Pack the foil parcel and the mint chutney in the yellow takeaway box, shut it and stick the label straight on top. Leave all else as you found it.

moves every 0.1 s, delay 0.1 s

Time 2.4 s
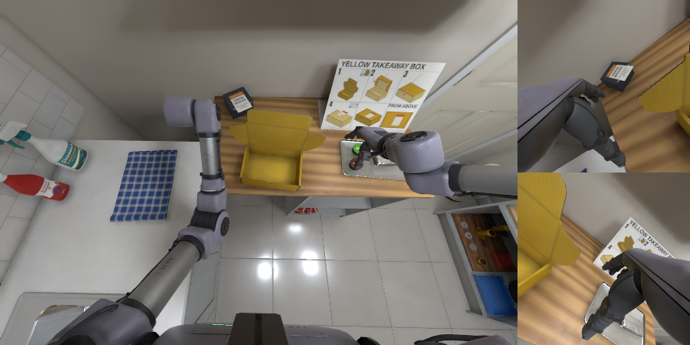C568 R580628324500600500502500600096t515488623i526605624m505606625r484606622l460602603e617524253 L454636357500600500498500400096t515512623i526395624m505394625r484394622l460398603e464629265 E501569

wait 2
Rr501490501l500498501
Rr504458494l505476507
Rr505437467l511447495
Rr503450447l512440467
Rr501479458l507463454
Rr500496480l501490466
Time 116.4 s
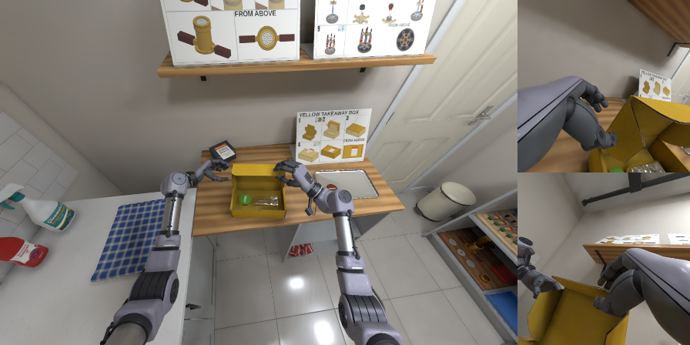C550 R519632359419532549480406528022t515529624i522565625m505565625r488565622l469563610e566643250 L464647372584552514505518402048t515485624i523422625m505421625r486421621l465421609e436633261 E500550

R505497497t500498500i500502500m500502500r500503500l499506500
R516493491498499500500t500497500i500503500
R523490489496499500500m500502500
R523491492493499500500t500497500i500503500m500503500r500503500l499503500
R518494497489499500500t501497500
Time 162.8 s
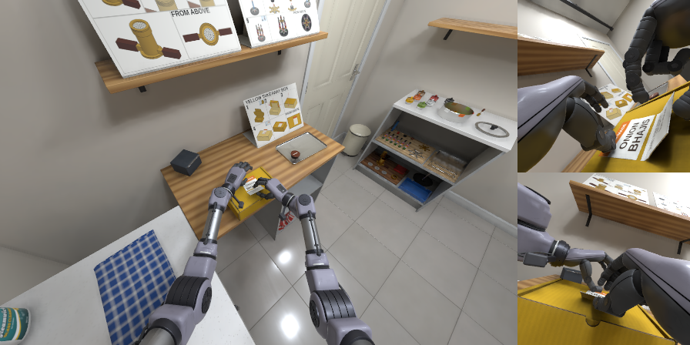C550 R499664362428561533467428561021t515529624i522565625m505565626r489540566l473538559e549640253 L487663385532564570473577442045t515482621i523423625m505422625r486421622l465421610e459634259 E500550

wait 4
Lt499512501
hold
hold
Lt500512501
hold
hold
hold
Lt500512501
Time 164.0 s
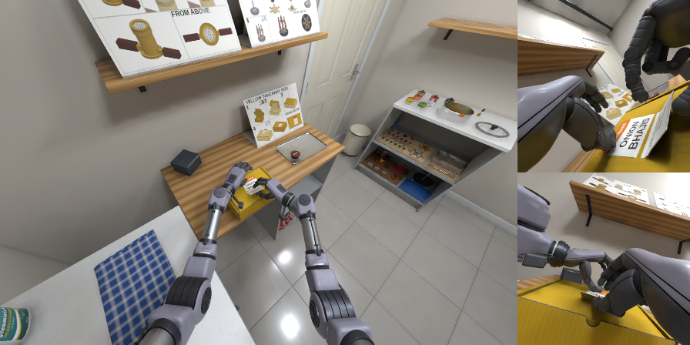C550 R499664362428561533467428561021t515529624i522565625m505565626r489540566l473538559e549640253 L487663385532564570473577442043t516480621i523423625m505422625r486421622l465421610e459634259 E500550

Lt500511501
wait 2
R499502501 L500505497
R498503503 L501503497t500511501
R496504504 L501502497t500510501
R496504503 L500501497
R498503502 Lt500508501
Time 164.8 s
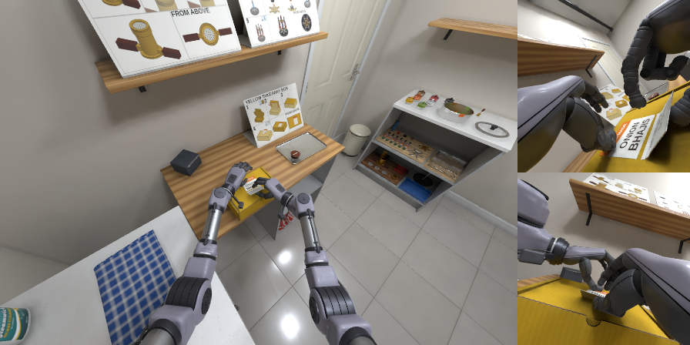C550 R498665363428561533467428561021t515529624i522565625m505565626r489540566l473538559e548638255 L487663384532564570473577442045t516482621i523423625m505422625r486421622l465421610e459634258 E500550

L500502498t500507501
Lt500506501
Lt500505501
Lt500504501
Lt500505501
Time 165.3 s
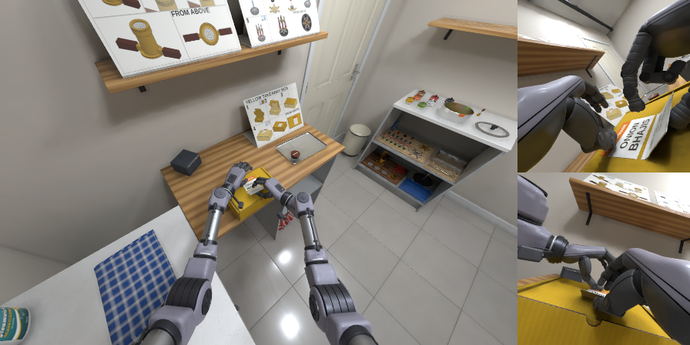C550 R497667366428561534468428561021t515529624i522565625m505565626r489540566l473538559e545639258 L486665387534564569472577443045t516482622i523423625m505422625r486421622l465421610e456636261 E500550

L500502499
R500501499
Lt499506501
hold
Lt499506502
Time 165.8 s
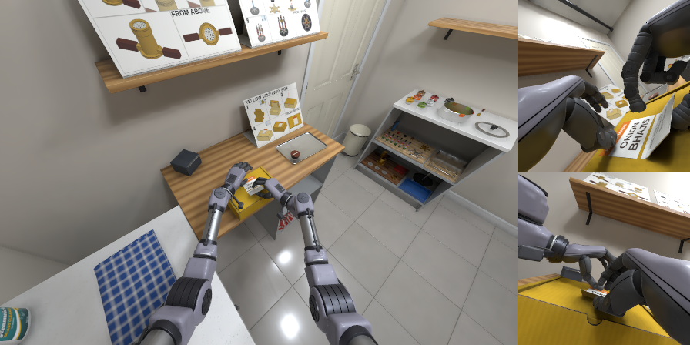C550 R499668362428561534468428561021t515529624i522565625m505565626r489540566l473538559e548640253 L488665382534564569472577443045t516482623i523423625m505422625r486421622l465421610e458637257 E500550

hold
Rt500503500i500499501m500497500
Rt500505500i500497501m500494500 Lt499507501
Ri500496500 Lt498508501
Rt500505500i499493500m500494500
Rt500504500i499494500m500494500 Lt498509501
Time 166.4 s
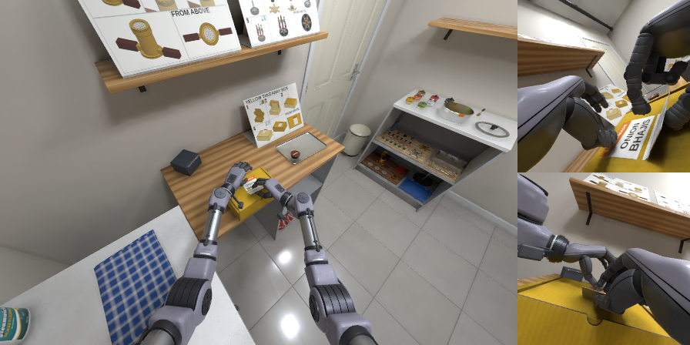C550 R499668362428561534468428561012t515533624i522561626m505559626r489540566l473538559e548640253 L488665382534564569472577443044t516482624i523423625m505422625r486421622l465421610e458637257 E500550

Rt500504500i499494500m500494500
Rt500505500i499493500m500494500
Rt500505500 Lt498510500
Rt500505500
Rt500503499i500496498m500497498
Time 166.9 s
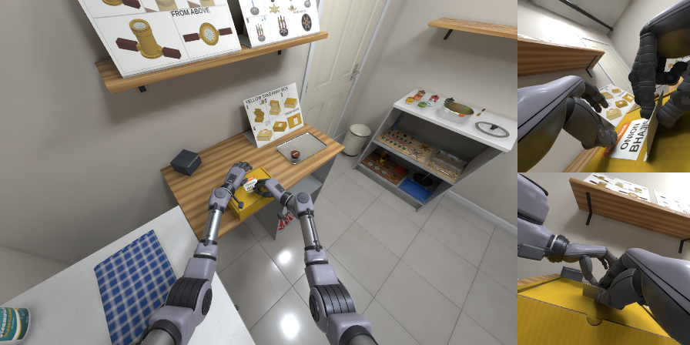C550 R499668362428561534468428561000t515539625i521553626m505552626r489540566l473538559e548640253 L488665382534564569472577443045t515482624i523423625m505422625r486421622l465421610e458637257 E500550

Rt500508497i499493498m500494497r500500499l500500499 Lt498511500
Rt501513494i499491496m500492495r500500497l500500497
Rt501515494
Rt502516494i499491497m500492496r500500497l500500498
Rm500493497r500500497l500500498 Lt498511500
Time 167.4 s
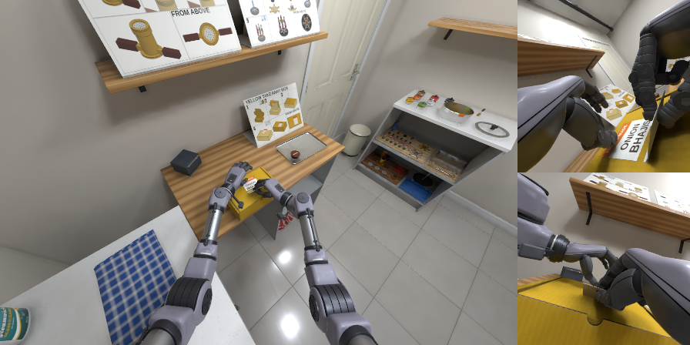C550 R499668362428561534468428561000t515540624i521551625m505551625r489540563l473538557e548640253 L488665382534564569472577443045t515483624i523423625m505422625r486421622l465421610e458637257 E500550

Rt502515495l500500498 L499501498
Rr500500497l500500498 L499494498
Rl500501498 L497490495t498511500
Rr500501497l500501498 L493492490t499506500
L489496486t501495500
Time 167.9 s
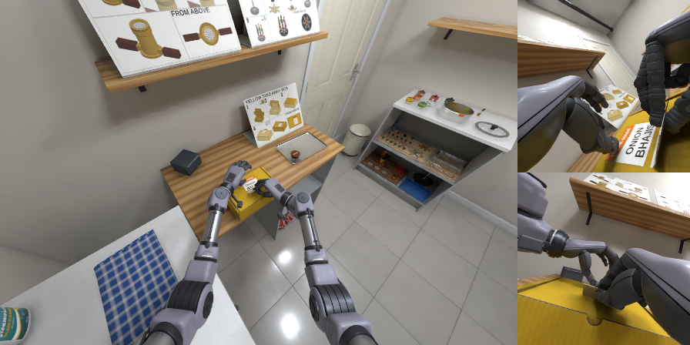C550 R499668362428561534468428561000t515540624i521550626m505551626r489540559l473538554e548640253 L487662381534564569472577443056t514493624i523423625m505422625r486421622l465421610e459638255 E500550

Rl500501498 L487498484500499500500t501492500
Rr500501499 L487500483t501492500
L487501483
L488502485
Rt502515494r500501499l500501499 L490504489
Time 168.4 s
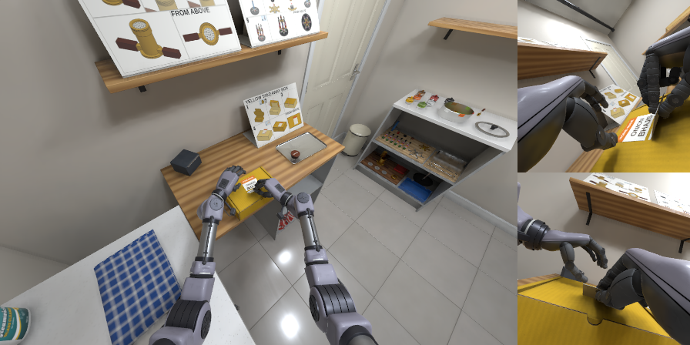C550 R499668362428561534468428561000t515540624i521550626m505551626r488542556l472540551e548640253 L480662372533564569472577442048t515485624i523423625m505422625r486421622l465421610e458646246 E500550

L493508492500499500500
L497509496
L499509498
L499505499
hold
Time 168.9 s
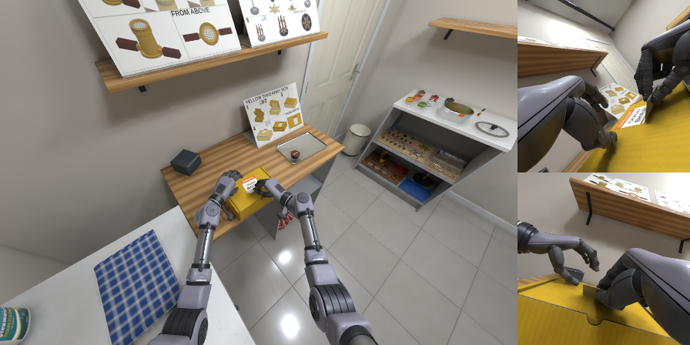C550 R499668362428561534468428561000t515540624i521550626m505551626r488543556l472540550e548640253 L478665369532564570473577442045t515482624i523423625m505422625r486421622l465421610e456648242 E500550

hold
R499496500 Lt500503501
R499492501 Lt500504501
R499490502 Lt500505501
R498489502
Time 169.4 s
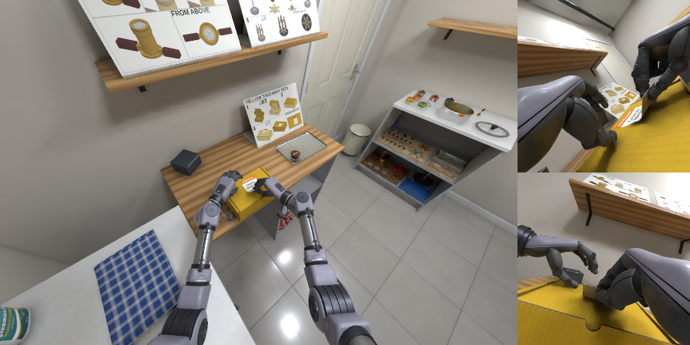C550 R499666362428561534468428561000t515540624i521550626m505550625r488543556l472540550e547640253 L477665369532564570473577442044t515481624i523423625m505422625r486421622l465421610e456649241 E500550

R497488503 Lt499506500
R496488504
R496488505 Lt499506500
R496488505 Lt499506500
R496487506 Lt499507500
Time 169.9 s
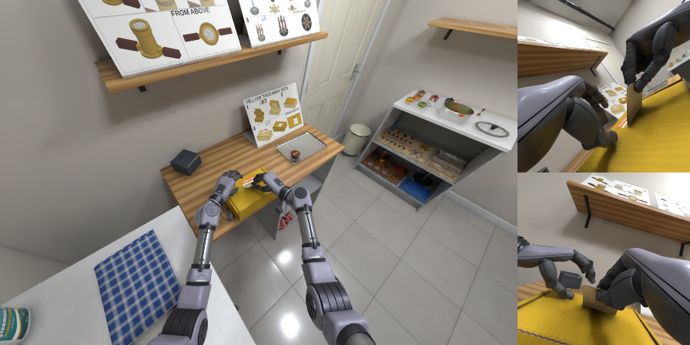C550 R494659369428561534468428561000t515539624i521550626m505550625r488543556l472540550e543638259 L475664373532564570473577442045t516482624i523423625m505422625r486421622l465421610e453648246 E500550

R496487506 Lt498507500
R496486506
R496485506t503516494m500497498 Lt497508501
R497486505 Lt498509501
R498490503 Lt498508501
